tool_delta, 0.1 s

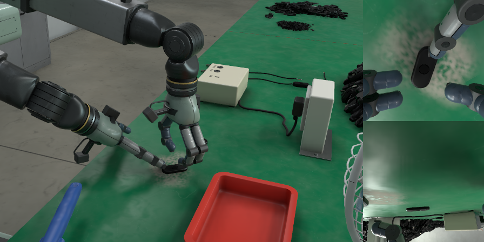R -73 456 787, 61 63 48, -60 -2 80, 126, tips 0 -76 145, 12 74 147, -12 74 147. L 12 447 738, 0 100 0, -55 0 84, 40, tips 0 29 130, 12 -28 130, -12 -28 130. Camera 475, 2 44 90, 100 -4 0

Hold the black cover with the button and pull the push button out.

R511504510493502509492t500520506i500499499m500500500 L505499517500501507499t500500500i500501500m500500500
